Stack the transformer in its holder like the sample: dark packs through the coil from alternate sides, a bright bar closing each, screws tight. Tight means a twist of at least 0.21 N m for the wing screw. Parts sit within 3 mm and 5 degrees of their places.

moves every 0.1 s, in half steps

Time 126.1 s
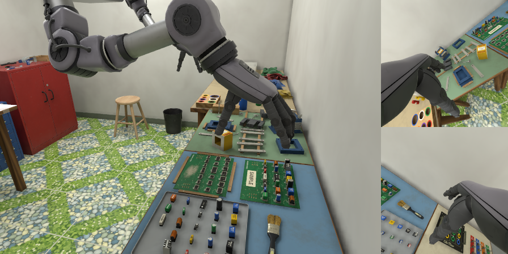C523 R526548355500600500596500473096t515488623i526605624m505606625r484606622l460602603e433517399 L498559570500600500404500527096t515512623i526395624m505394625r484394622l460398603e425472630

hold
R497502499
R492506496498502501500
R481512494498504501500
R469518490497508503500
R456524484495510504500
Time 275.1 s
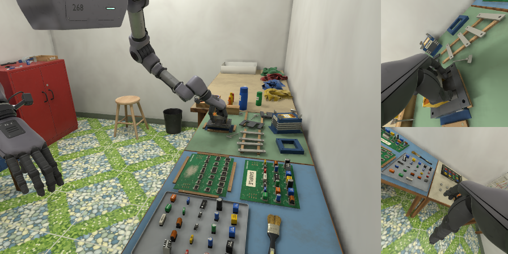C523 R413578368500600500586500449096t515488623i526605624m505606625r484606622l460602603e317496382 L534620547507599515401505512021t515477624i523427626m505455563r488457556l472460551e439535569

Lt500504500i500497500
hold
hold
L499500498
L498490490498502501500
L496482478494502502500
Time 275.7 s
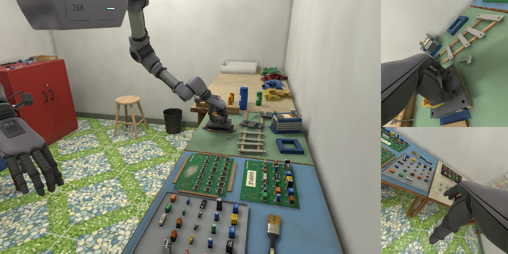C523 R413578368500600500586500449096t515488623i526605624m505606625r484606622l460602603e317496382 L534619545507599514401505512026t515481624i523425626m505455563r488457556l472460551e439535569

L489490459491502503500t500501500m500501504r500501504l500501503
L484502440489502504500m500500506r500501505l500501504
L487518447491502503500m500500506r500501505l500501504
L493528470494500502500t500501500m500500506r500501505l500501505
L500522494m500501505r500501505
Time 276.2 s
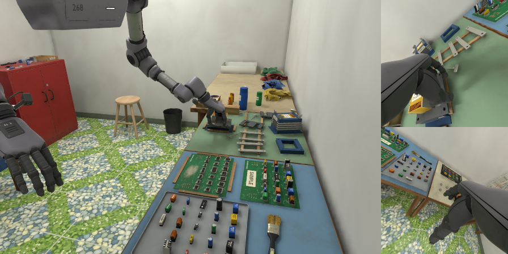C523 R413578368500600500586500449096t515488623i526605624m505606625r484606622l460602603e317496382 L531621534504600506401503513026t515482624i523425626m505456570r488459562l473461556e436539562

L502510506m500501504r500501504l500501503
L504502518
L504500524m500500501
L508500529l500500501
L510500533
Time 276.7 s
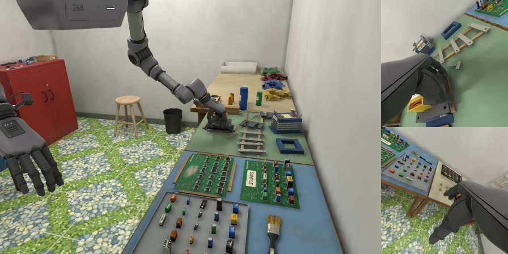C523 R413578368500600500586500449096t515488623i526605624m505606625r484606622l460602603e317496382 L532622538504600506401503513026t515482624i523425626m505456574r489460565l473462559e438538565

L508500529
L503502525r500500501
L500504523r500500502
hold
L498508505497500503500r500499502
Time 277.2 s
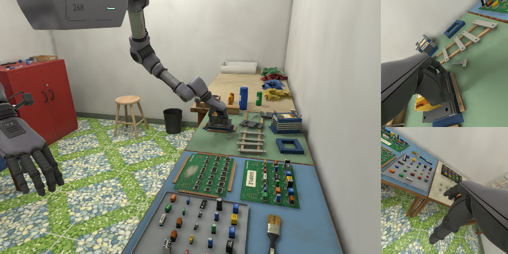C523 R413579369500600500586500449096t515488623i526605624m505606625r484606622l460602603e317496382 L534621543505600507401504513027t516482624i523425626m505456574r489460566l473462560e440536568

L496508501
hold
L496506501t498500501
L493498494
L492486484
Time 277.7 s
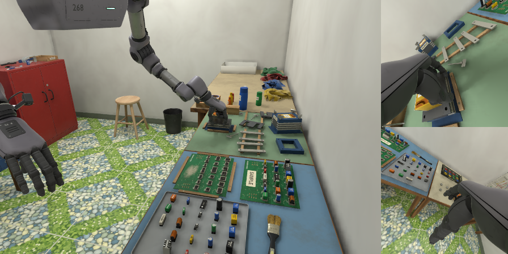C523 R413578368500600500586500449096t515488623i526605624m505606625r484606622l460602603e317496382 L533621542505600506401504513027t514482625i523425626m505456574r489459567l473462560e439536568

L496478484t499500500
L499476492t501500500r500500499
L499484498t501500499r500501499
hold
L499500498
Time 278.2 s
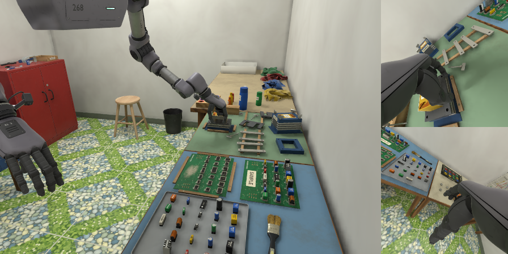C523 R413578368500600500586500449096t515488623i526605624m505606625r484606622l460602603e317496382 L532617540504600506401503513026t515482624i523425626m505456574r489460566l473462560e439534570

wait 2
Lt500503501i500496501
Lt500512502i501486502
Lt500522501i502477500
Lt500523499i502477498
Lt500518497i501484497
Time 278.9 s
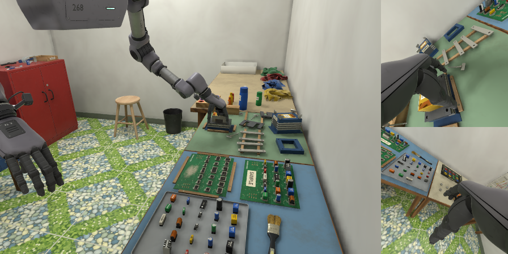C523 R413578368500600500586500449096t515488623i526605624m505606625r484606622l460602603e317496382 L532617540504600506401503514052t515499626i525407627m505456574r489460566l473462560e439534570

hold
hold
hold
L503492497t500498500i500501500
L510484492t500495501i499505501
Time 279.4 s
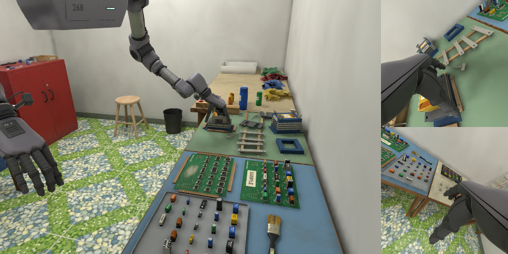C523 R413578368500600500586500449096t515488623i526605624m505606625r484606622l460602603e317496382 L532616540504600506401503513070t515511623i526396625m505456574r489460566l473462560e439534570

L518480485t500492501i499508501
L524480478t500490501i499509501
L523486481t500489500i499510500
L518492485t500489495i499510496
Lt500489489i499510491
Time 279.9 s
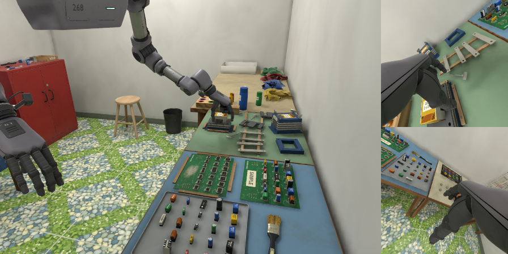C523 R413578368500600500586500449096t515488623i526605624m505606625r484606622l460602603e317496382 L538612535504600506401503514047t515496624i524411625m505456574r489460566l473462560e442536568

Lt500490486i499509488
L500500500t500490488i499509487
Lt500490493i499509492
Lt500490497i499510496
Lt501497499i500504499 B503502500
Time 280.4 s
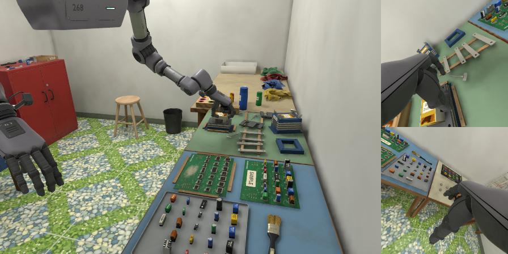C523 R413578368500600500586500449096t515488623i526605624m505606625r484606622l460602603e317496382 L538612535504600506401503514023t515479608i523427610m505456574r489460566l473462560e442536568

B511507500
Lt500499500i500502500 B524515500
Lt500499500i500503500 B536522500
Lt500494499i499508498m500500498r500500498l500500498 B544526500
Lt500500501i500501500m500500501r500499500l500501500 B543525500
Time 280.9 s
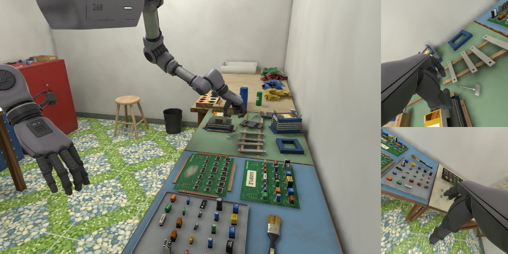C523 R430578369500600500586500449096t515488623i526605624m505606625r484606622l460602603e334496382 L555612535504600506401504514017t516477608i523432609m505456573r489460566l473462559e459536568

Lt499500500i500501500m500500501l500501500 B538523500
Li500497501r500500501l500500501 B526516500
Lt500499500i500499501 B512507500
Lt500499500
hold
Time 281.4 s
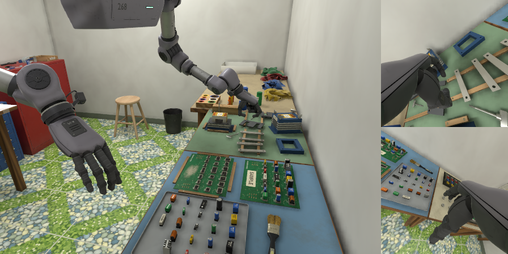C523 R444578368500600500586500449096t515488623i526605624m505606625r484606622l460602603e348496382 L569612535504600506401503514017t515476608i523432610m505456574r489460566l473463560e473536568

hold
hold
hold
hold
L502498499500506500500
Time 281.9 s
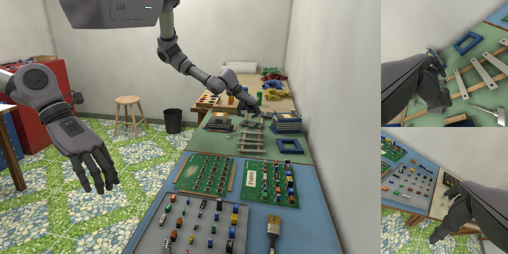C523 R443578369500600500586500449096t515488623i526605624m505606625r484606622l460602603e348496382 L568612535504600506401503514016t515475608i523432610m505456574r489460566l473463560e473536568

L503498497500514500500
L503500497498526501500
L505504496498534501500
L508510497498544501500
L509514495498552501500
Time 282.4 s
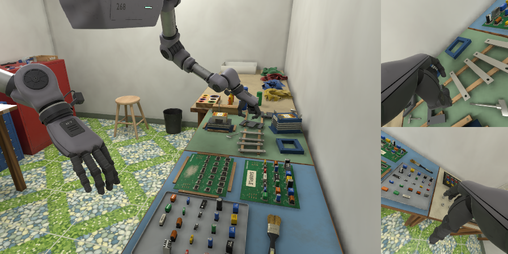C523 R443578369500600500586500449096t515488623i526605624m505606625r484606622l460602603e348496382 L569612534505600504406503535016t515475608i523432610m505456574r489460566l473463560e477533572

L509514495498558501500
L509516495497560503500
L509518495497560503500
L508518493499562503500
L508518493499564503500
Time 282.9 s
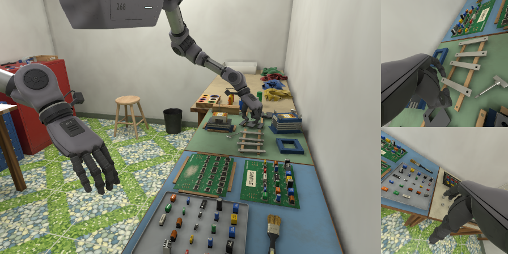C523 R443578369500600500586500449096t515488623i526605624m505606625r484606622l460602603e348496382 L572618532504600500443503582016t515475608i523432610m505456574r489460566l473463560e491529575

L508518493498562505500
L509518490498560505500
L507518491499552504500
L504518492499544504500
L505516496499536503500
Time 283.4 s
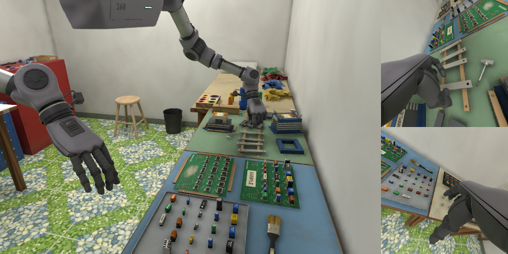C523 R443578368500600500586500449096t515488623i526605624m505606625r484606622l460602603e348496382 L574623530500600497491503600016t515475608i523432610m505456574r489460566l473463560e506534564

L504516499501524502500
L503514497501514502500
hold
L500502500500502500500
hold
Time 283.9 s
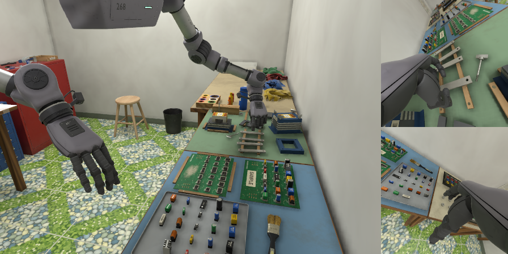C523 R443578369500600500586500449096t515488623i526605624m505606625r484606622l460602603e348496382 L574625529499600496504504600016t515475608i523432610m505456574r489460566l473463560e511536557

hold
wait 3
L498500501
hold
hold
hold
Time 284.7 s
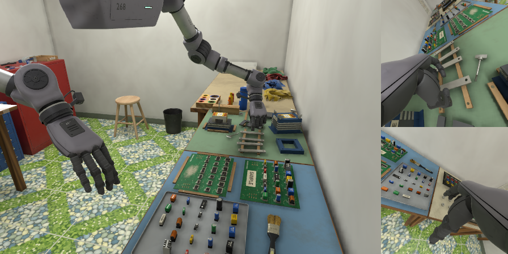C523 R443578369500600500586500449096t515488623i526605624m505606625r484606622l460602603e348496382 L574625529499600496504504600016t515475608i523432610m505456574r489460566l473463560e510536558

L499516498
L501530497502500499500
L501530497
L502524499
hold
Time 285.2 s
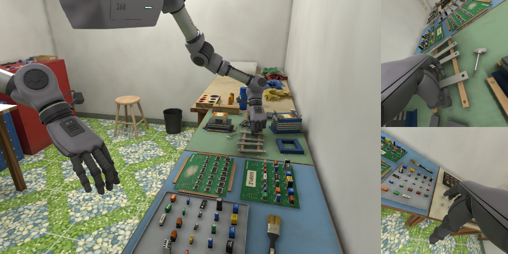C523 R443578369500600500586500449096t515488623i526605624m505606625r484606622l460602603e348496382 L574631529499600497504503600016t515475608i523432610m505456574r489460566l473463560e513538552

L500504500
hold
L500500500
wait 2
Lt500497500i499504500
Lt500496500i499505500
